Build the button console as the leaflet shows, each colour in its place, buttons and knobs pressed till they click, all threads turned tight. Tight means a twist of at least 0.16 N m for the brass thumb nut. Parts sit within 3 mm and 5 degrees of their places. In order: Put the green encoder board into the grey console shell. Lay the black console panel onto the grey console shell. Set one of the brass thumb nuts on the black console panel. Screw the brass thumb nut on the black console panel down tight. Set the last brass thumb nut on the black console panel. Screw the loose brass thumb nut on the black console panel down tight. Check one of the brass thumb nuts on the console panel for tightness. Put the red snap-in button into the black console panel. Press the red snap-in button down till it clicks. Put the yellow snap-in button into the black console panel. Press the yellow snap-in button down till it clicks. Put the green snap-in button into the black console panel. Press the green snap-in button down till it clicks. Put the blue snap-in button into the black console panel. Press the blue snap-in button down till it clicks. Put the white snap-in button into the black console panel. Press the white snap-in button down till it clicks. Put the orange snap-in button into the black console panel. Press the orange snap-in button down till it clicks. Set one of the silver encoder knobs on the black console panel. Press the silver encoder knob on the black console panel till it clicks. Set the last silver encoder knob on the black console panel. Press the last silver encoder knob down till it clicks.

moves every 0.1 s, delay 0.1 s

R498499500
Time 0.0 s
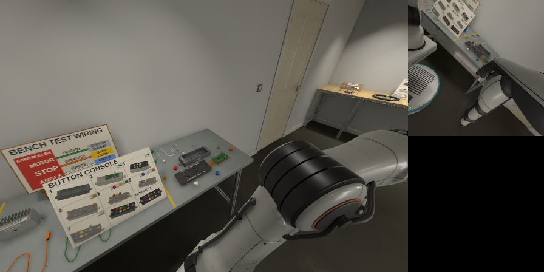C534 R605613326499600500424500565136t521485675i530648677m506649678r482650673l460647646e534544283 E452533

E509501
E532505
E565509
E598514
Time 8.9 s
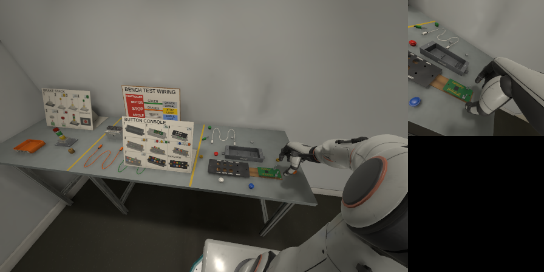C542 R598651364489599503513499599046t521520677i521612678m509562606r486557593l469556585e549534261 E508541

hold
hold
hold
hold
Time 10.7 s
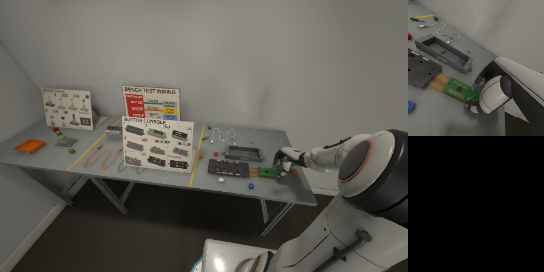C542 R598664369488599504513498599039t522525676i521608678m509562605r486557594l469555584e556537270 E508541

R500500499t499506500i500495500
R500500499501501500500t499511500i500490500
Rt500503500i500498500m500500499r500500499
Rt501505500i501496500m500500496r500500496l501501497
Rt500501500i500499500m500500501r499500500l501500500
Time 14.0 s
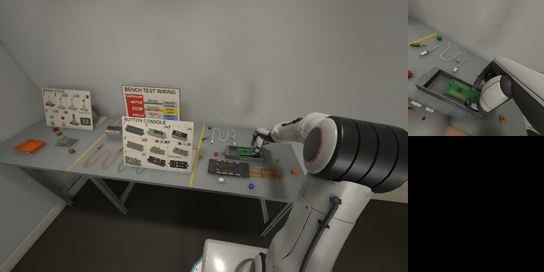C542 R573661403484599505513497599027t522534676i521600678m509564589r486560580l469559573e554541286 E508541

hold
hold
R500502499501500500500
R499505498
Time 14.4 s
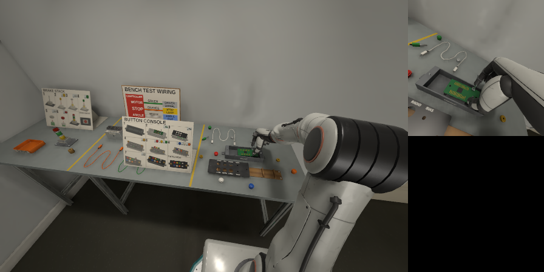C542 R573661403484599505513497599027t521534676i521600678m509564589r486560580l469559573e554541286 E508541

R499506498
R499504499
R500504499
R500503499
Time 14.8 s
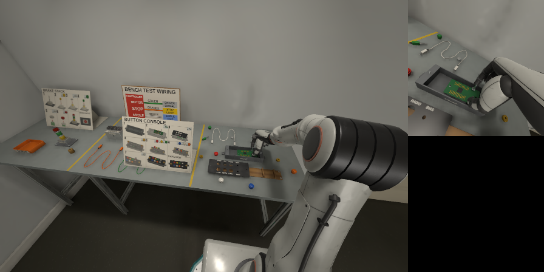C542 R573664403484598506513496599027t521534676i521600678m509564589r486560580l469559573e555542287 E508541

R500503499
R500503499
R500504498
R500504498
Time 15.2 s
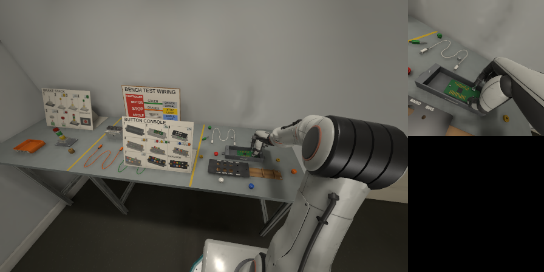C542 R573665403484598506513496599027t521534676i521600678m509564589r486560580l469559573e555542288 E508541

hold
R500504499
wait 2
R500501498
R500499498
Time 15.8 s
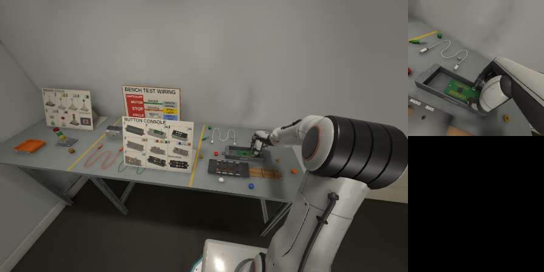C542 R573665404484598506513496599027t521534676i521600678m509564589r486560580l469559573e555543288 E508541

R500496499
R500492499
R500493499
hold
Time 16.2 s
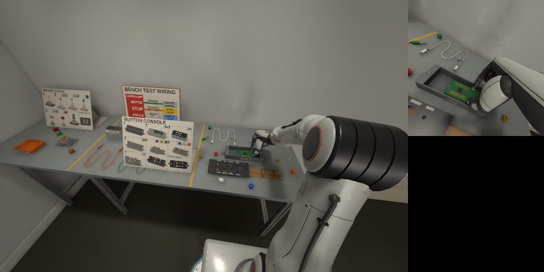C542 R573664403484598506513496599027t521534676i521600678m509564589r486560580l469559573e555542287 E508541

hold
hold
R500497499501501502500
R500496498
R501499498501501502500
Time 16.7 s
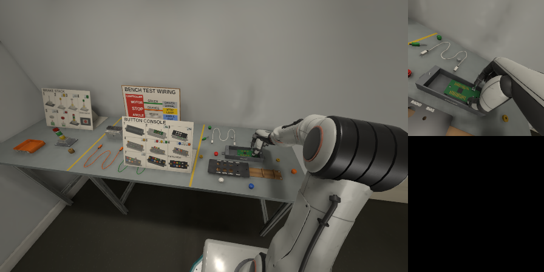C542 R573663403482598507514496599027t521534676i521600678m509564589r486560580l469559573e555542286 E508541

R500503499
R500505499500500500500
R500504499
R500503499
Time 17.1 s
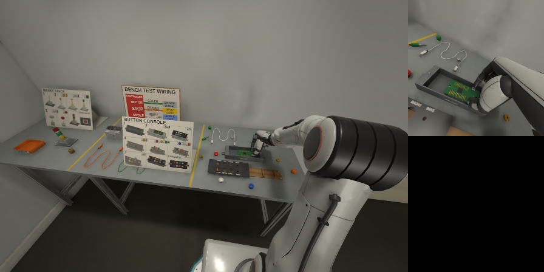C542 R573664403481598507515495599027t521534676i521600678m509564589r486560580l469559573e555542287 E508541

R500503499
R500504499
R500503499
R500501499
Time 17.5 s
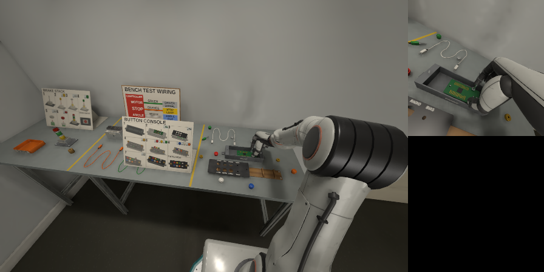C542 R573666403481598507515496599027t521534676i521600678m509564589r486560580l469559573e556543288 E508541

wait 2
Rt500506499i501494499
R499499499t499500500i500499500
Rt500499500i500501500
R500498499t500498500i500501500
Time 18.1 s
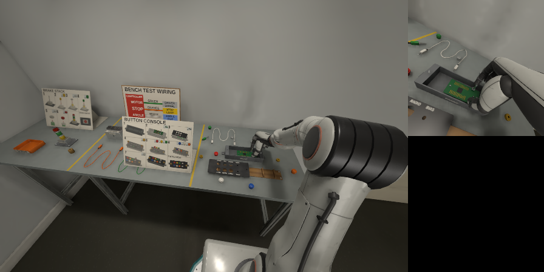C542 R573666403481598507515496599028t520534676i521601678m509564589r486560580l469559573e556543288 E508541

R500495499t500497500i500502500
R498491498501500500500t500496500i500503500
R489485492504501497500t500490500i500508500m500499506r500499502l501498503
R479482486507502494500t501486500i500512500m500499508r500497509l501496505
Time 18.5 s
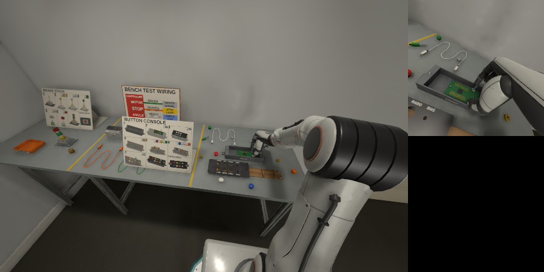C542 R572664403482598508515494599033t520530676i521604678m509564589r486560580l469559573e555542286 E508541

R470486480505502492500t501484500i500515500m500500508l501497508
R465494477502502490500t501483500i500516500m500500508r500499504l500500505
R460500476500502489500t500484500i500516500m500499507r500500503l501500503
R458504474498501488500m500499506r500500503l501500502
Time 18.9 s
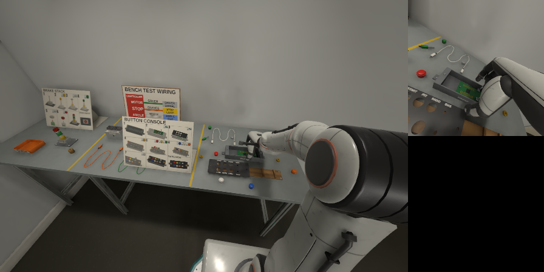C542 R559659394496599515517486597062t521510677i521623678m509563601r486558588l469556580e547536273 E508541

R457507474496499487500r500499504l501499504
R459509476495499488500r500500503l500500503
R462510478493499489500r500500503l500500502
R466509481491498491500
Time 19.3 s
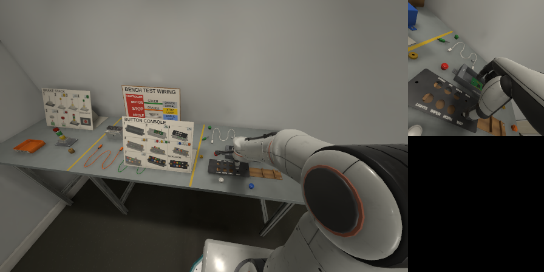C542 R543661383515598511515487598073t521502677i521631678m509562605r486557593l470555584e541534264 E508541

R474507485490498494500
R481505490492499496500
R489503495495500498500
hold
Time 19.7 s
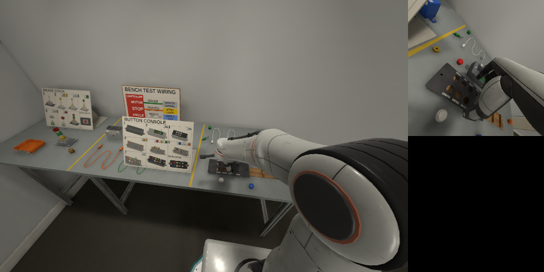C542 R533663376525597500512497599073t521502677i521631678m509562605r486557594l470555584e538534265 E508541

R500500500
hold
hold
R502506499500499501500
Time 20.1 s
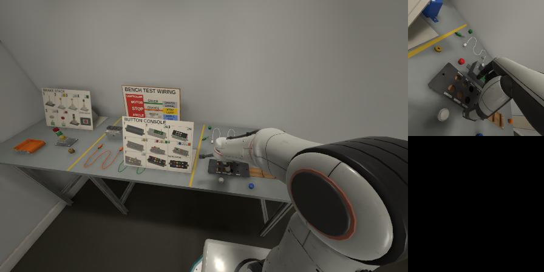C542 R532664376525597499513498599073t521502677i521631678m509562605r486557594l470555584e537535266 E508541

R503514499
R503518499
R501518499
R501513499500500500500
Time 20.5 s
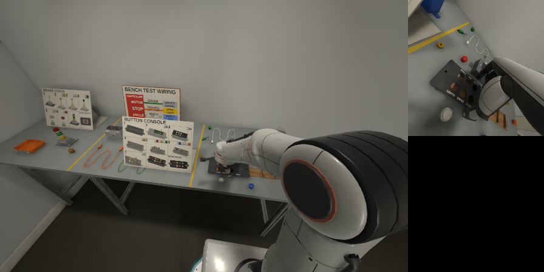C542 R533670376524597498512499599073t521502677i521631678m509562605r486557594l470555584e537535269 E508541

R500509500
R500505500
R501502499
R501500499
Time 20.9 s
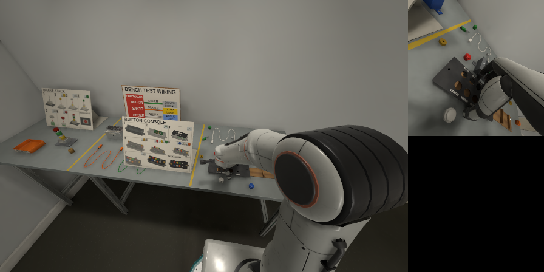C542 R533674376524597498512499599073t521502677i521631678m509562605r486557594l470555584e536536273 E508541

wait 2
Rt500502500
Rt500505500i500497500
Rt500505500
Rt500505500i500497500
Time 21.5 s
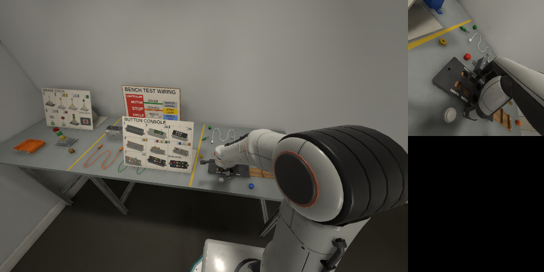C542 R533674376524597498512499599069t521505677i521629678m509562605r486557594l470555584e536536273 E508541

Rt500505500i500497500
Rt500505500i500497500
Rt500501500i500501500
Rt500503500i500498500m500500499r500500499l500500499
Rt500506500i500494500m500500495r500500496l501500496
R501498499
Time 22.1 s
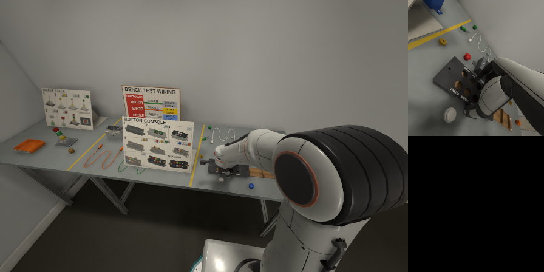C542 R533674376524597498512499599064t521509676i521628678m509562604r486557593l470555584e536536273 E508541

R501496499t500507500i500493500m500500495r500500496l501501496
R500492499m500500496r500500496l501501496
R500489500m500500496r500500496
R503482501m500500496r500501496l500501497
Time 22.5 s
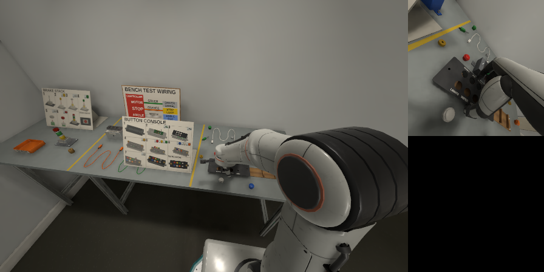C542 R533672376524597499512499599063t521510676i521626678m509562598r486557588l470556578e536536272 E508541

R506476504m500500496r500501496l500501497
R511475510
R517478516m500501497r499501497l500501498
R521482520
